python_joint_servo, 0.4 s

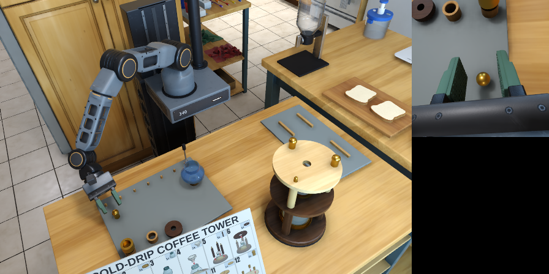R joints 62 62 74 76 53 55, 471 -466 944, 81 12 -57, 15 -99 0, 42. Torso joints 592. Base. Camera 1201 -455 1837, -65 32 -69, 50 86 -7
arm.servo_j([1.084, 1.088, 1.290, 1.321, 0.923, 0.954])
arm.gripper.move(0.042)
torso.move(0.592)
base.move(0.000, 0.000, 0.000)

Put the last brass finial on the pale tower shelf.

arm.servo_j([1.081, 1.167, 1.259, 1.359, 0.910, 0.896])
